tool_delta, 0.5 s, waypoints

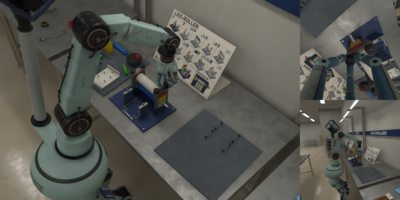R 74 1034 1006, 1 100 0, -92 1 38, 20, tips 0 -18 146, 17 9 146, -15 9 146. Base. Camera 2076, 0 75 66, 100 0 0

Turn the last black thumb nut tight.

R500500499500500636485t500509496i489495495m509494495
